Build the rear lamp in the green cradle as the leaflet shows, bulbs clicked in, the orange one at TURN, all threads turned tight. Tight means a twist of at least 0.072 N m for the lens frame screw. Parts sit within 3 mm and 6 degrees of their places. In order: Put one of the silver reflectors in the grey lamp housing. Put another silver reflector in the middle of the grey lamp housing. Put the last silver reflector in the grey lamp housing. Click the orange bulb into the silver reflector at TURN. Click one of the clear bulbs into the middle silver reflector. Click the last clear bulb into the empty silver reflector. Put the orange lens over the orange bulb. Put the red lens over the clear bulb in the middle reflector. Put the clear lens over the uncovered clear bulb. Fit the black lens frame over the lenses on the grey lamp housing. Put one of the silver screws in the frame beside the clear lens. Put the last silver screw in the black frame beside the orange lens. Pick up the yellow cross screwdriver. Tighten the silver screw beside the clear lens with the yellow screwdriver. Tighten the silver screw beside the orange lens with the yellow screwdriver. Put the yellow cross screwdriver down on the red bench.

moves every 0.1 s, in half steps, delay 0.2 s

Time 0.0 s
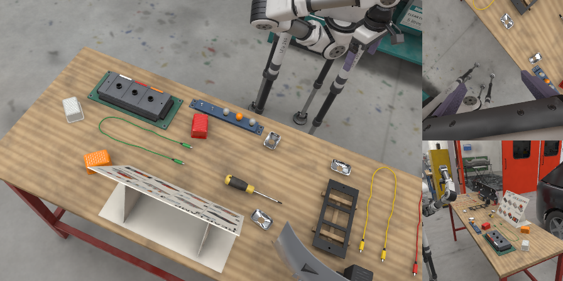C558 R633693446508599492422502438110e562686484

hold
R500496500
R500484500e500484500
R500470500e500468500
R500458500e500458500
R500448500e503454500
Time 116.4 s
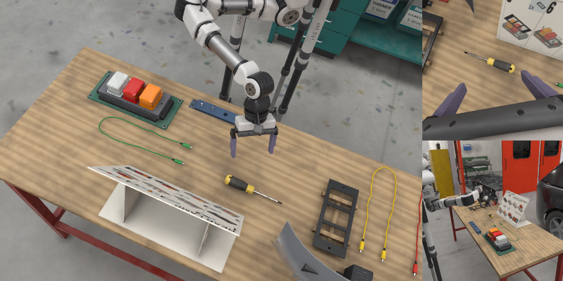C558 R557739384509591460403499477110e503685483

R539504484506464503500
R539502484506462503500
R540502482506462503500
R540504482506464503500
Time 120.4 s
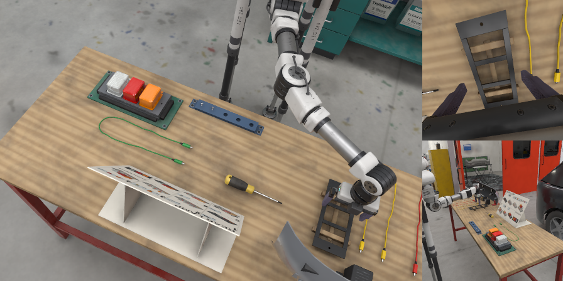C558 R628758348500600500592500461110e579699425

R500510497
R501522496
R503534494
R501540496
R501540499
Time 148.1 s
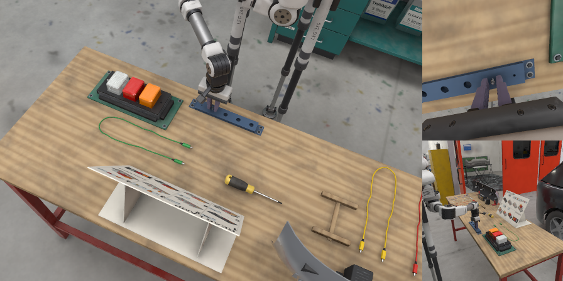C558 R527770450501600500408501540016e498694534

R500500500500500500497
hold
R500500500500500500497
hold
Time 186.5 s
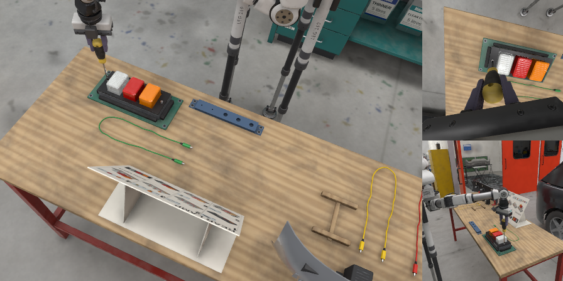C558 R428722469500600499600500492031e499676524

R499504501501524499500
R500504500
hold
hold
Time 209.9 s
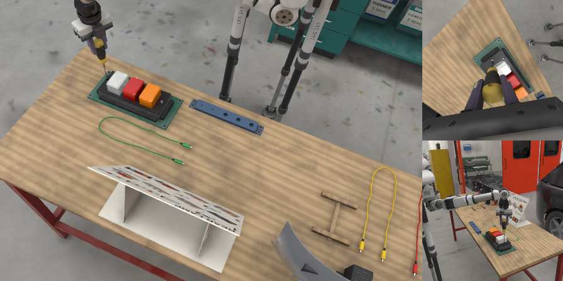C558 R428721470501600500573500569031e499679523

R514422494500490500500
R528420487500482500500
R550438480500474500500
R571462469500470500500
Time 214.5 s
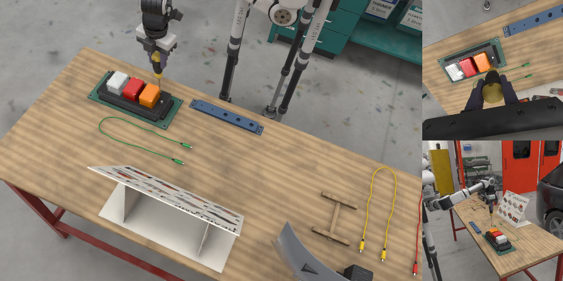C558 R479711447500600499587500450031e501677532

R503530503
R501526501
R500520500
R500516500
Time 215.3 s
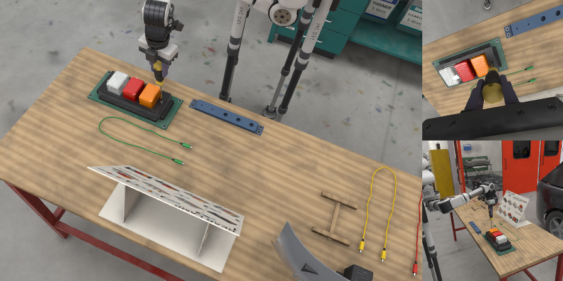C558 R479721448499600500587500451031e500681534

hold
R500506500
R499506499499506499500
R499506499499542499500e503488503
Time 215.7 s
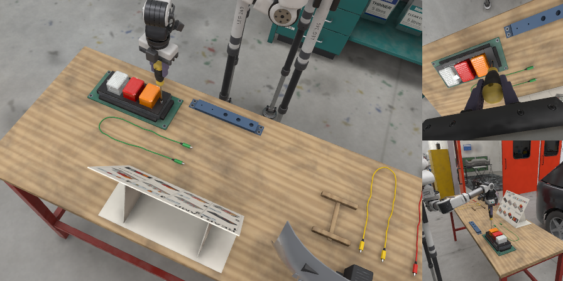C558 R479721448499600499587501450031e500682534

R499504499500582500500
R500504500500602500500
R500504500500606500500
R500504500500606500500
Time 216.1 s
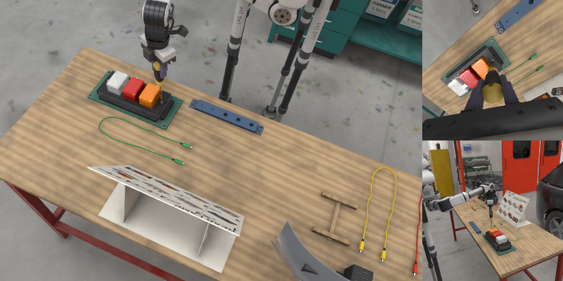C558 R479721448499600500560500420031e500679534

R500504500500606500500
R500504500500606500500
R500504500500606500500
R501504499499606501500
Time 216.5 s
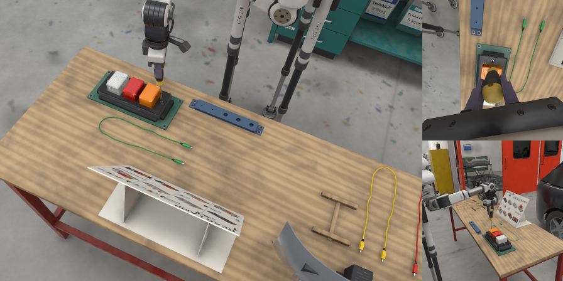C558 R479721448499600500485500401031e502674535

R501504499499606501500e501496499
R500504497499606501500
R499504499499606499500e499504501
R499504499499606501500e497508503
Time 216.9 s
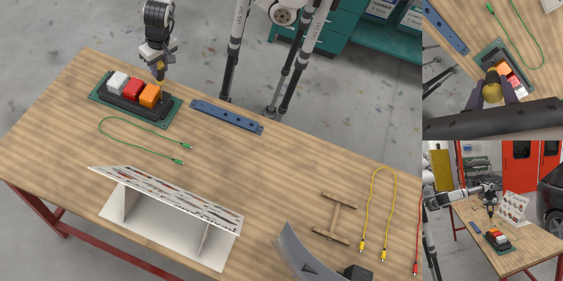C558 R479721448500600501414500449031e504670534

R500504497499604501500
R500504497499604501500e499506501
R499504499499606501500
R499504499499606501500e501498501
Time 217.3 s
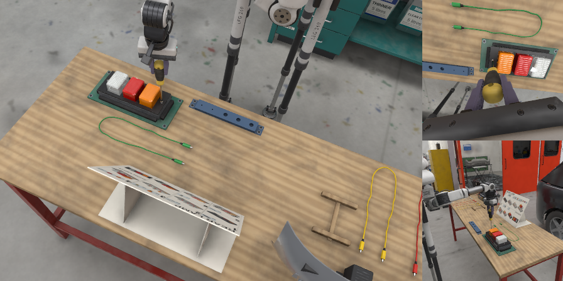C558 R479721448501600501401500515031e504670534

R499504499499606501500e496510502
R500504497500606503500
R499504499500606503500e500502503
R500504500500606503500e497508503
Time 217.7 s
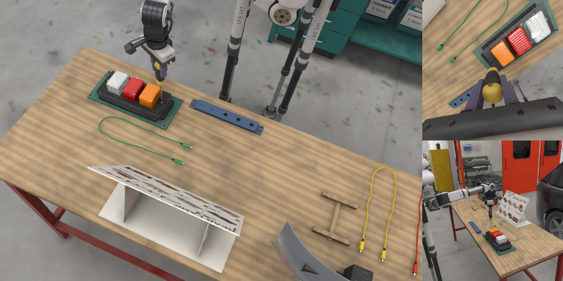C558 R479721448501600501441500581031e503670534

R499504499500606503500
R499504499500606503500e499504501
R499504499500606503500
R497504500499606501500e503496503
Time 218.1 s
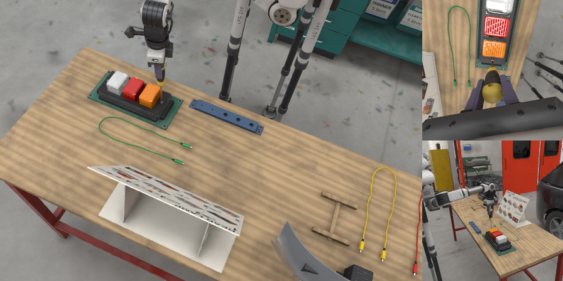C558 R480721448501600500526500597031e503670534

R499504501499606501500e497508503
R500504500501606501500
R499504499501598501500
R500504500500562500500
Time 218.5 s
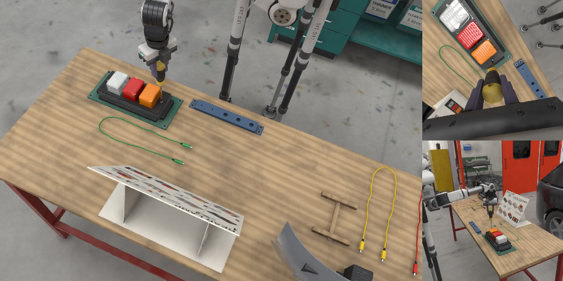C558 R479721448501600499587500550031e504670535

hold
R500504500500504500500
hold
hold
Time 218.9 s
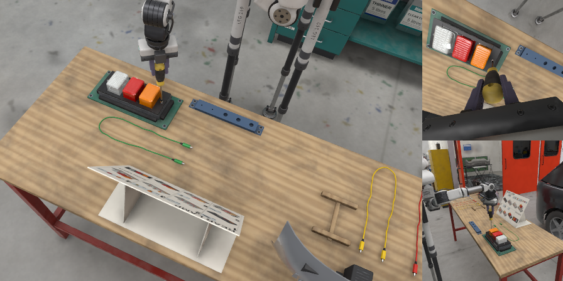C558 R479721448500600499597500524031e505667535

R500498500
R500494500500492500500
R500494500500454500500e493518499
R500498500500416500500
R500500500500398500500
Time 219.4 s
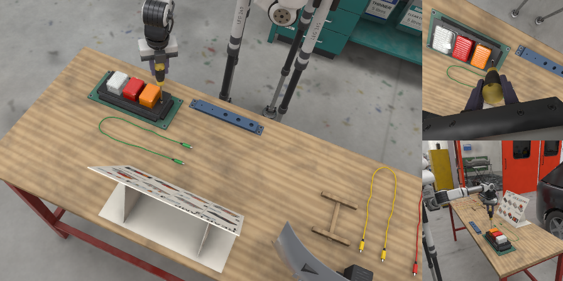C558 R479721448500600499595500530031e504669535

R500500500500394500500
R500500500500394500500
R501498499501394499500
R500500500501394499500
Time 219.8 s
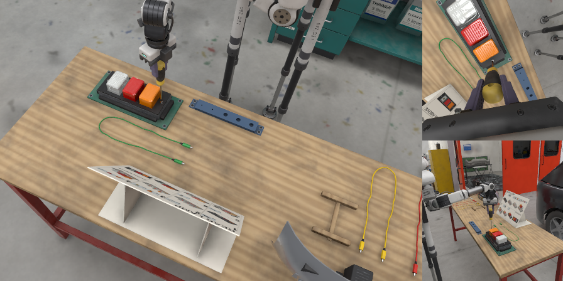C558 R479721448500600499557500582031e502673535

R500500500500394500500
R500500500500394500500
R500500500500392500500e499502499
R500500500499392499500
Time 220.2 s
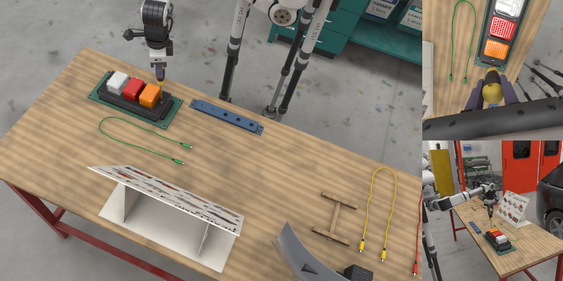C558 R479721448501600500481500598031e501678534

R500500500499394499500
R500500500500394500500e501496501
R500500500500394500500e504484501
R500500500500394500500
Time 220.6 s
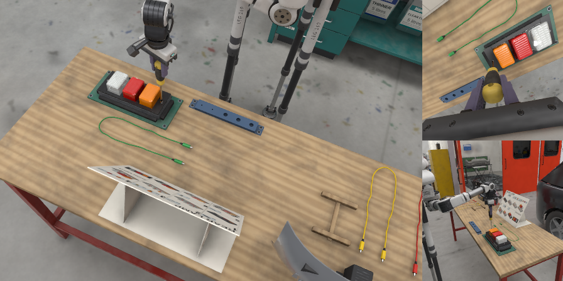C558 R480721448500600500416500554031e500681534

R500500500499394499500e499508501
R499500499499394499500e503492503
R500500500500394500500
R500500500500392500500
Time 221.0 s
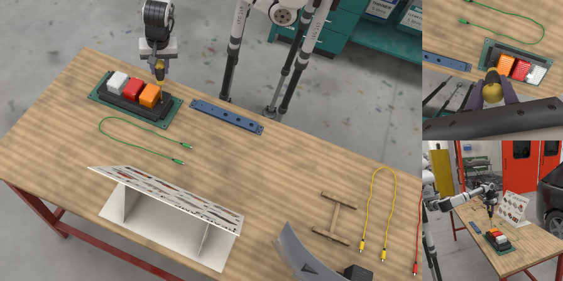C558 R480721448500600501402500478031e500680534

R500500500500392500500e500500500
R499500499500394500500e503488500
R500500500500394500500
R500500500500394497500
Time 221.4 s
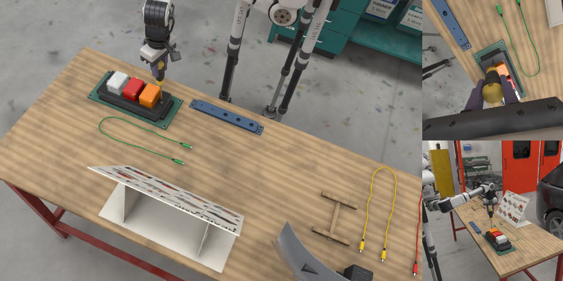C558 R479721448499600500448500414031e500680534

R500500500500400497500e501494499
R500504500500438500500
R501508501500486500500e503490503
R501508499500540500500e504486501
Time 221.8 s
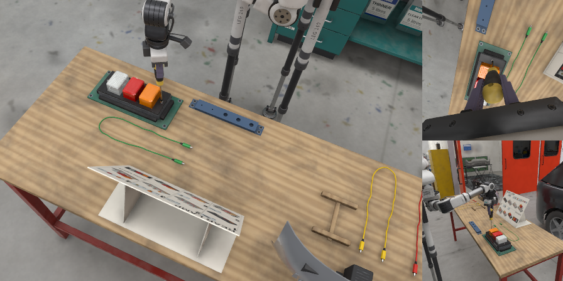C558 R479721448500600500523500403031e500680534

R500506500499584499500
R500506500499604499500
R500506497500608500500e503492500
R500506497500608500500
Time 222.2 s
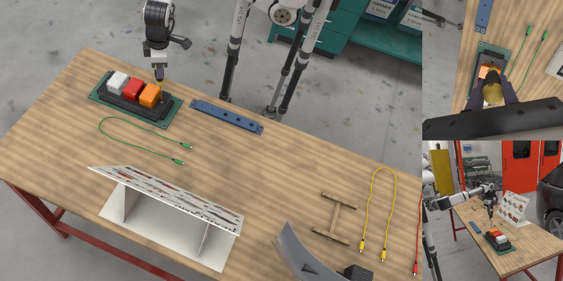C558 R479721448499600500492500400031e502675535

R501506499500608500500
R500506500497610500500
R500506500499610501500
R500506497499608501500e500500500
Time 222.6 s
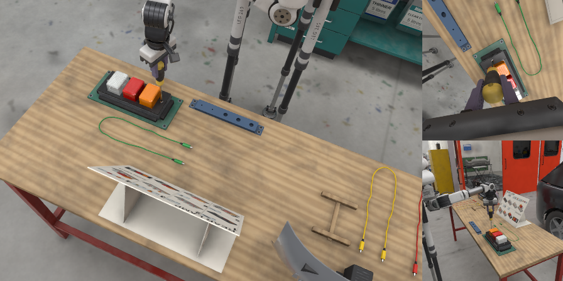C558 R479721448499600501423500436031e503671534

R500506497500608500500
R499506499499608501500e503492500
R500506500499608501500e499506504
R501506499499608501500e497508503
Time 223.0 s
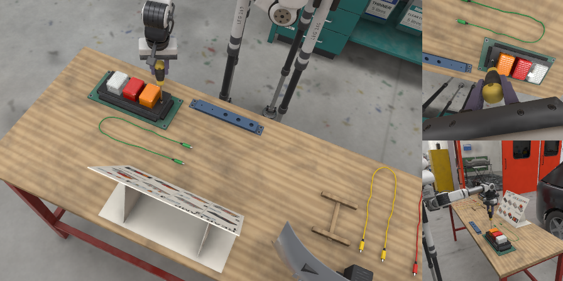C558 R479722448500600501400500501031e503670534

R500506497499610501500e501498501
R499506499499610501500e497506500
R499506499499608501500
R499506499499608501500e497508503
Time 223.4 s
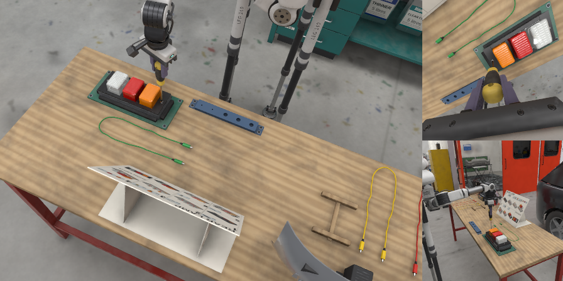C558 R480722448501600501431500573031e504669534

R500506500499608501500e497508503
R499506499500608500500e500500500
R499506499500610500500e503494500
R500506500501610501500e497510503
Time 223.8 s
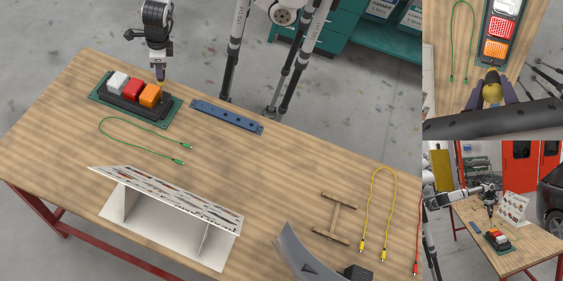C558 R480722448501600500504500600031e503670535

R500506500501608501500e497508503
R500506500500608500500
R500506500500602500500
R500506500500564500500
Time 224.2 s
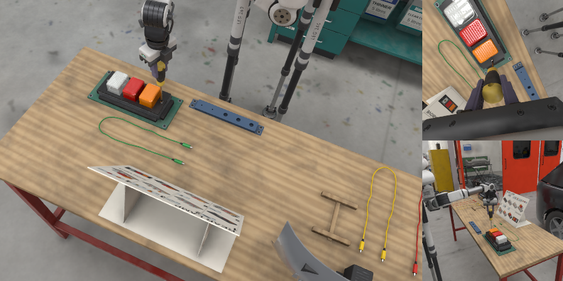C558 R480722448501600500574500567031e503670535

R500506500500524500500
hold
hold
R500498500e494512500
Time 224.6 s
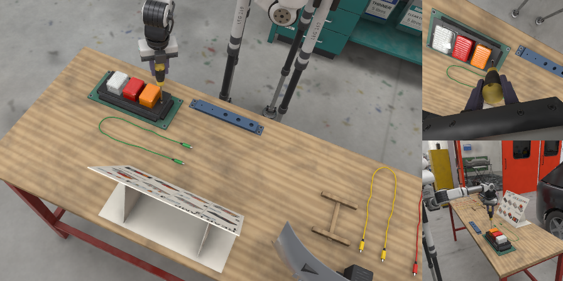C558 R479722448500600499597500525031e505666535

R500494500500494500500e490524499
R500494500500456500500e486536498
R500498500501416499500
R500500500501398499500
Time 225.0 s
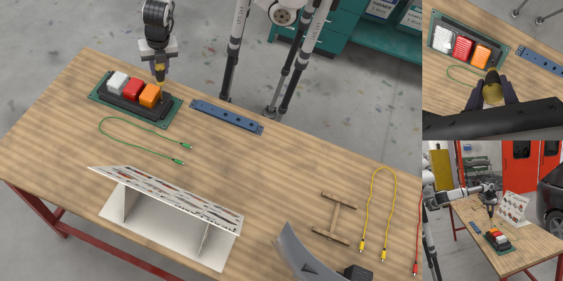C558 R479721448500600499595500531031e503671535

R500500500500394500500e494514500
R500500500499394499500
R500500500500394500500
R501500499500394500500
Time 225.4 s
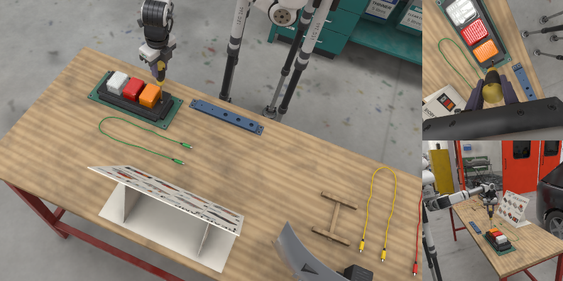C558 R479721448501600500557500582031e502675535

R501500499500394500500
R500500500500394500500
R499500501499394499500e497510497
R499500501499394499500e503490500
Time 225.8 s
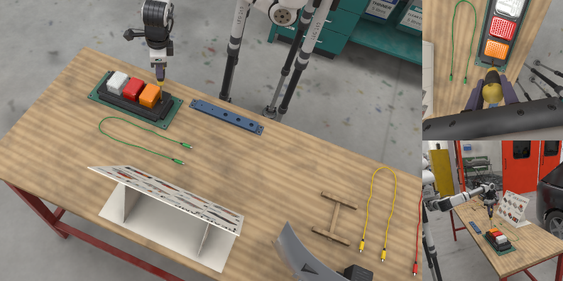C558 R480721448500600500481500598031e500679534

R500500500500392500500e504486501
R500500500500392500500
R500500500500394500500e497508497
R500500500500394500500e503490503
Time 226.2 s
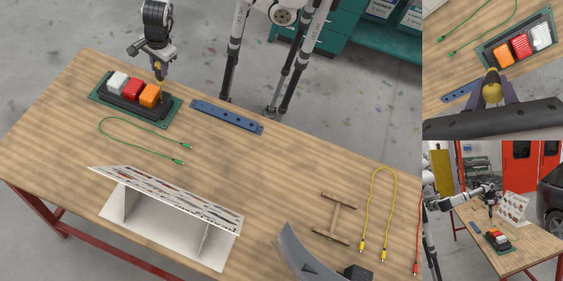C558 R479721448500600501416500554031e500679534

R500498500499394499500
R500500500499394499500
R499500499500394500500e500502500
R499500499500392500500e503488500
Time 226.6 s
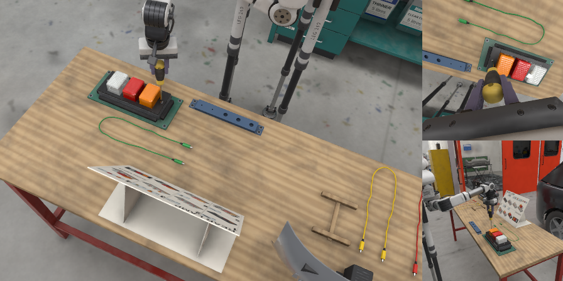C558 R480721448500600501402500478031e500679534

R500500500500394500500
R500500500500394500500
R500500500500394500500e501496501
R500500500501394499500e504486501
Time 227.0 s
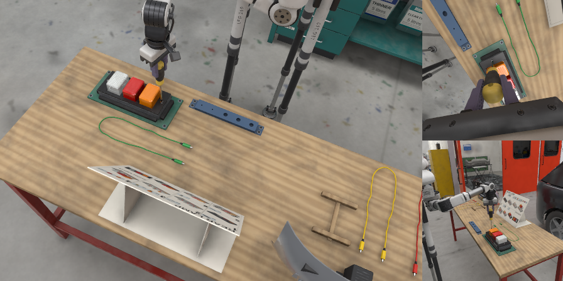C558 R479721448499600500448500415031e500680534

R500500500500400500500
R500504500500436500500
R500508500500484500500
R500508500500542500500
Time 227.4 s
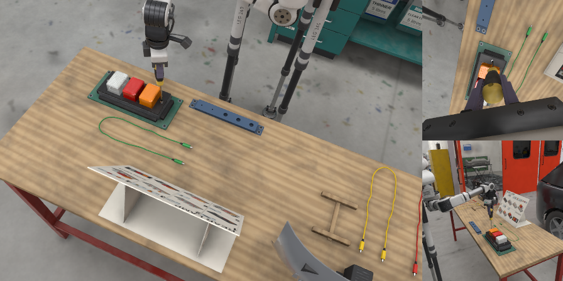C558 R479721448499600500529500404031e500681534

R500506500500586500500
R500506500499604499500
R500506500500608500500
R501506499500608500500
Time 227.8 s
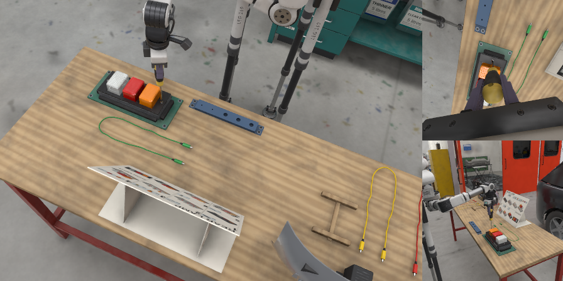C558 R479722448499600500501500400031e500679534

R501506499499608501500
R500506500499608501500e503492503
R499506499497610500500
R499506499500610500500
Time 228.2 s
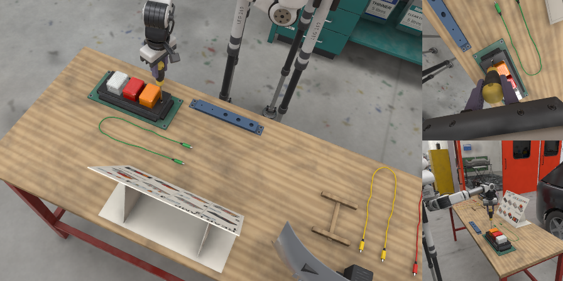C558 R480722448499600501423500436031e502674534

R500506497499608501500
R501506499499608501500e504488501
R500506497499608501500e500500503
R499506499499608501500
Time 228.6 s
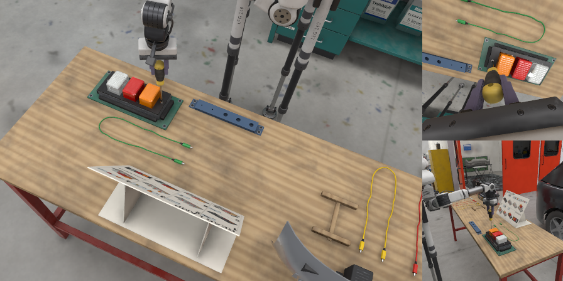C558 R479722448500600501400500501031e503670534

R499506499499610501500e499506501
R499506499499610501500
R499506499500608503500e501498501
R499506499500608503500e497510503
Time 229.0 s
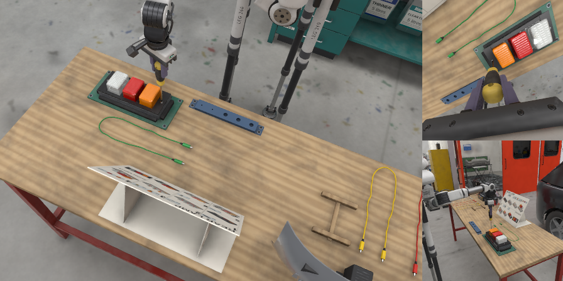C558 R480722448501600501439500579031e504670534

R499506499500610503500
R499506499499610501500e502496504
R500506500499608501500e496510504
R500506500501608501500e496512502
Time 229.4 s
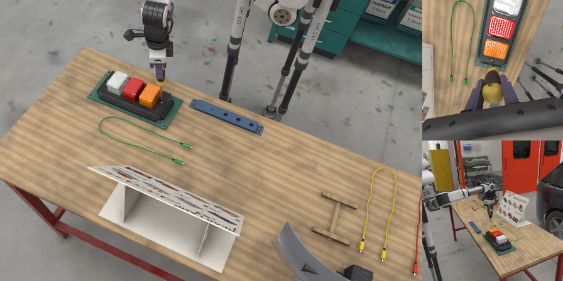C558 R480722448501600500514500599031e504669535

R499506499500610500500
R500506500500610500500e506486500
R500506500500602500500e499504501
R500506500500564500500
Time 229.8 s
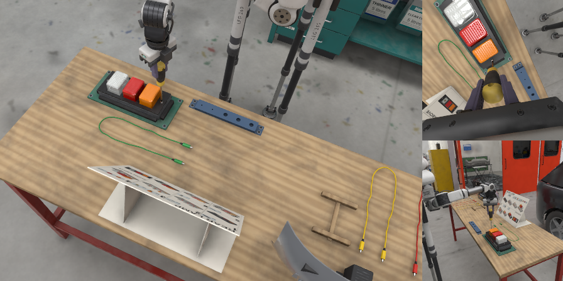C558 R479722448501600499581500559031e504669535

R500506500500524500500
hold
hold
R500498500
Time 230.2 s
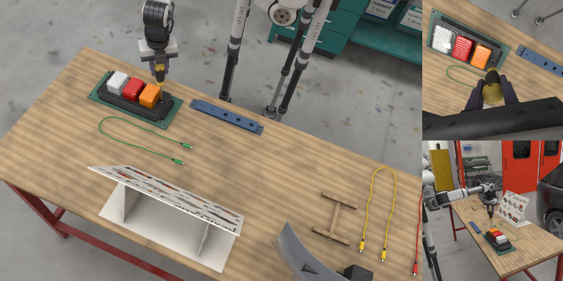C558 R480722448500600499597500525031e504669535

R500494500500494500500
R500494500500456500500
R499498501501416499500e489530501
R499500499501398499500
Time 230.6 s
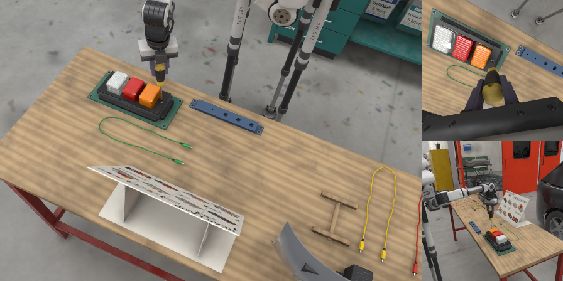C558 R480721447500600499596500527031e504669535

R499502499499394499500
R500500500499394499500
R501500501500394500500
R501500499500394500500
